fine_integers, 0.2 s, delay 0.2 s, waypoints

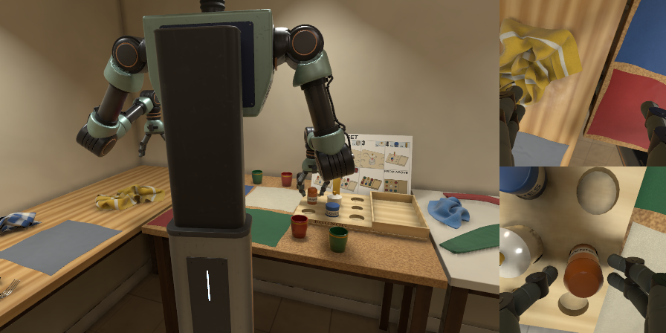R 358 -307 73, 0 -1 -100, -1 100 -1, 55, tips 0 -37 146, 12 36 147, -12 36 147. L 406 358 223, 0 -1 -100, 0 -100 1, 126, tips 0 75 145, 12 -74 147, -12 -74 147. Base. Camera -780 -185 510, 95 11 -28, 11 -99 -2
35750,-30728,7337,-143,31398,-96,5531,0,-3686,14557,1151,3558,14690,-1152,3552,14665,40563,35810,22326,31364,-1,46,12610,0,7514,14544,1152,-7408,14653,-1152,-7409,14653,0,0,0

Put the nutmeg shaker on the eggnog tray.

35742,-30723,9947,-145,31395,-90,5581,0,-3715,14559,1152,3659,14690,-1151,3591,14669,40495,35730,22384,31367,-1,63,12610,0,7514,14544,1152,-7409,14653,-1151,-7409,14653,-95,-37,-1
